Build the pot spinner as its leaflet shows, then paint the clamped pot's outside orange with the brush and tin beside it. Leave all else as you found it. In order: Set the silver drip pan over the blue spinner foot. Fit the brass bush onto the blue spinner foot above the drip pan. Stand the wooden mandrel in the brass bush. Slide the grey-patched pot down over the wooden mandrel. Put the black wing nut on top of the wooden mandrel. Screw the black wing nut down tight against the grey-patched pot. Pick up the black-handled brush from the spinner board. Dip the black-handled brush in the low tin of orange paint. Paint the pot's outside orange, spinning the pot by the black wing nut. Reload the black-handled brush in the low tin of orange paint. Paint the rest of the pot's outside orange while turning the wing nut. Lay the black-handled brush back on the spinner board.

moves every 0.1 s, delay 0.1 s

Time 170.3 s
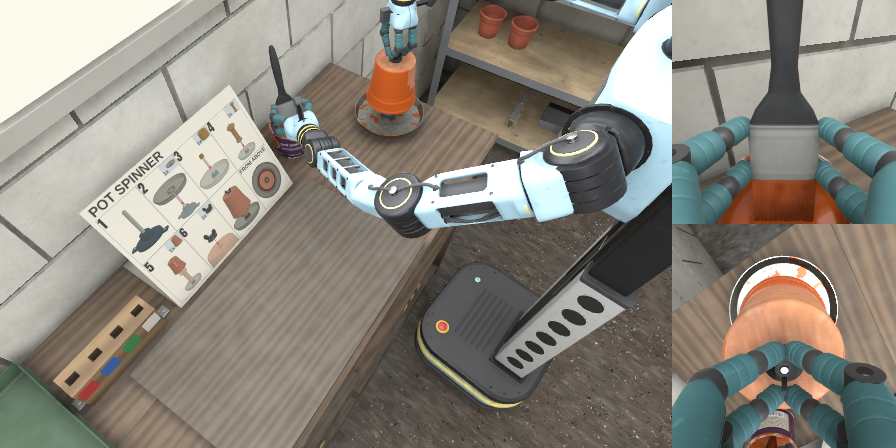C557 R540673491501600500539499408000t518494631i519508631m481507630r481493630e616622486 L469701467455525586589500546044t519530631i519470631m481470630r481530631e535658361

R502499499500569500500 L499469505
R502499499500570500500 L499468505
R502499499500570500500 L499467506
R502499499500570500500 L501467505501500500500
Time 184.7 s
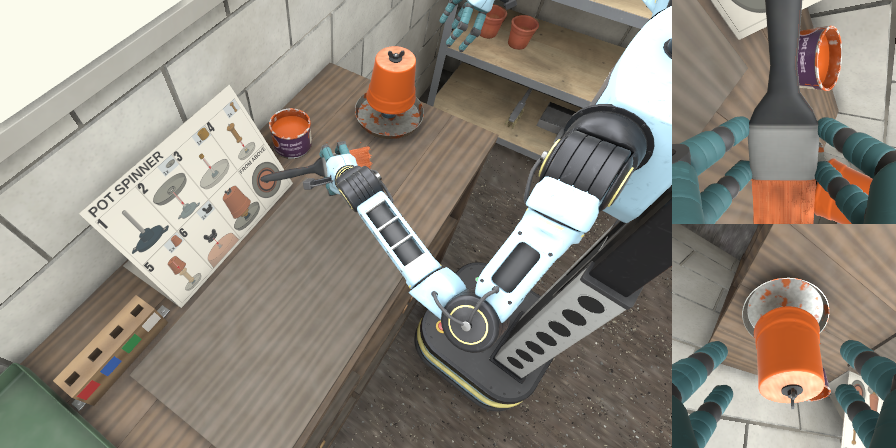C557 R576664496457590494503495400080t518452631i519548631m481548631r481452631e675627508 L499697415476563574486422561044t519530630i519469631m481470631r481530630e560669314

R513501501 L478511447479502495500e482476489
R504500500499499501500 L477511447480502495500
L478512447480502494500
L479512448479501494500
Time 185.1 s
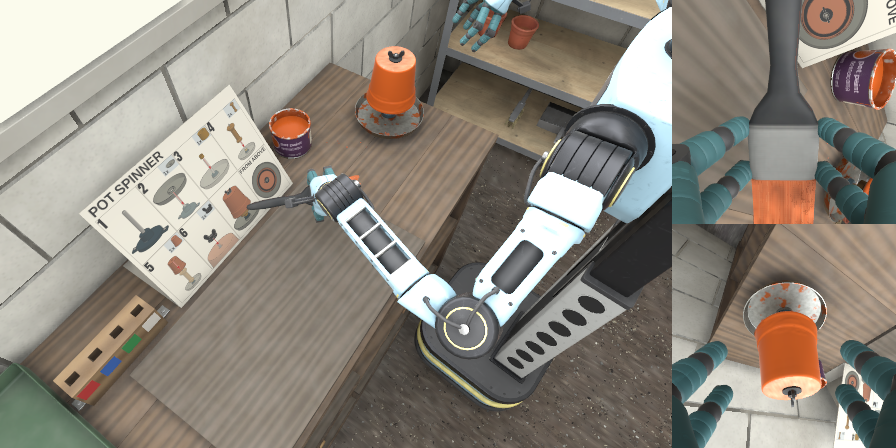C557 R582664497451587493504494400080t518452631i519548631m481548631r481452631e685626506 L492702398481579558483439577044t519530630i519469631m481470631r481530630e554661309

L480511448479501494500
L479511448479502495500
L479511448479502495500
L479511448480502495500
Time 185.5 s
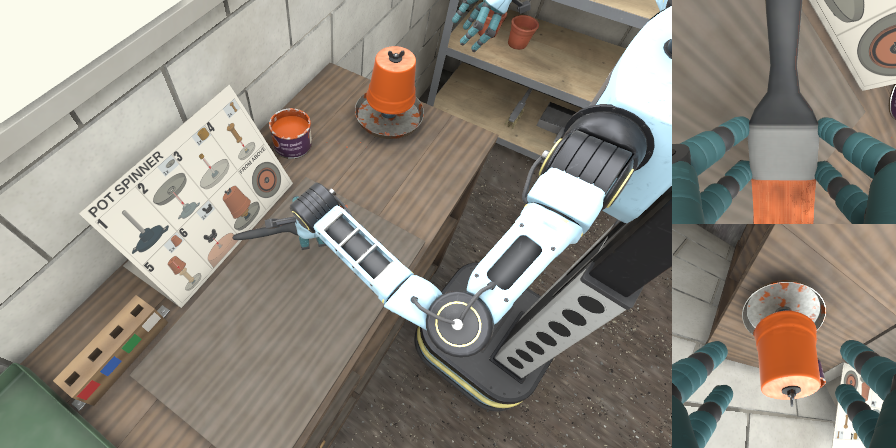C557 R582664497451587492504493400080t518452631i519548631m481548631r481452631e685626506 L486706381488591539481459589044t519530630i519469631m481470631r481530630e549654307

L480511448480501495500
L480512448480501495500e486495512
L481511449480501495500m500536487r500465487e486499515
L483510456482501495500
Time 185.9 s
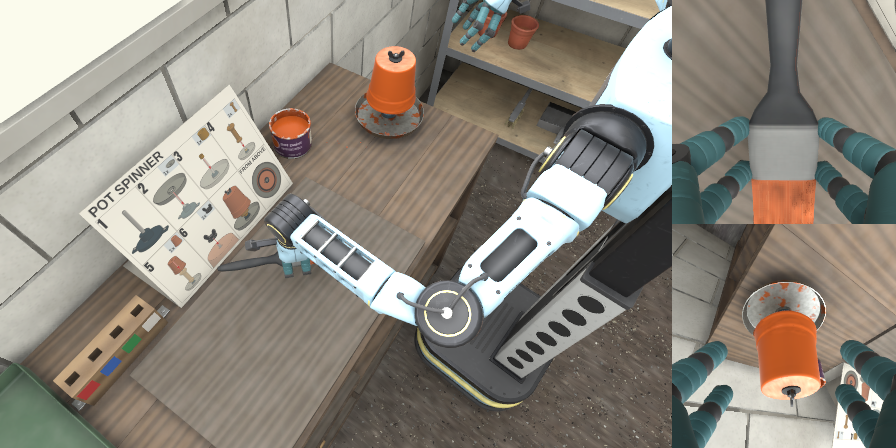C557 R582664497451587492504493400080t518452631i519548631m481548631r481452631e685626506 L479711363495598518481481596044t519530630i519469631m481470631r481530630e544650309

L487507465486498496500
L493504479491478497500
L497501489495456499500
L500500497498439500500
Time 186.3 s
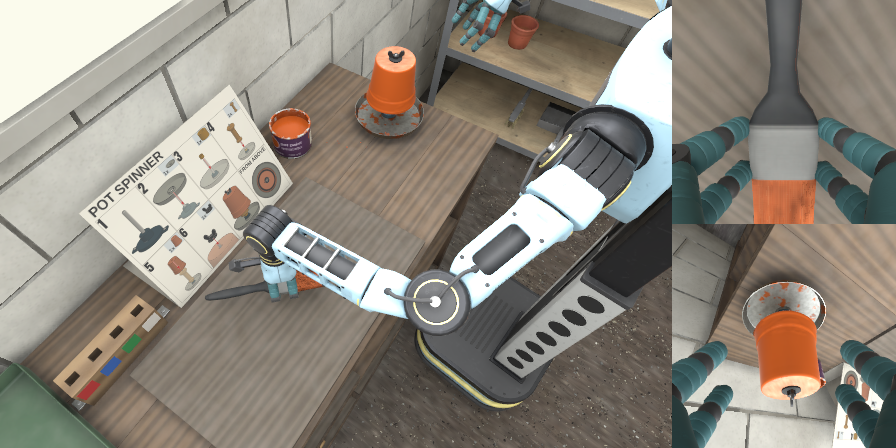C557 R582664497451587492504494400080t518452631i519548631m481548631r481452631e685626506 L474714350500600502476498597044t519530630i519469631m481470631r481530630e541650313

L501499499499432500500e502510506
L502499500500429500500
L502499500500429500500
L501499500499429500500
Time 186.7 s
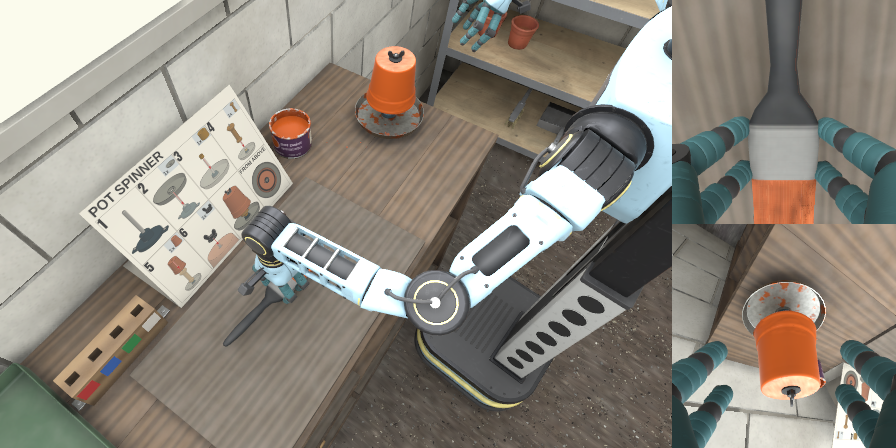C557 R582664497451587492504494400080t518452631i519548631m481548631r481452631e685626506 L473714349500600500418500557044t519530630i519469631m481470631r481530630e542652315

L501499500499429500500e503513509
L501499500500429500500
L502499500500429500500
L502499500500429500500
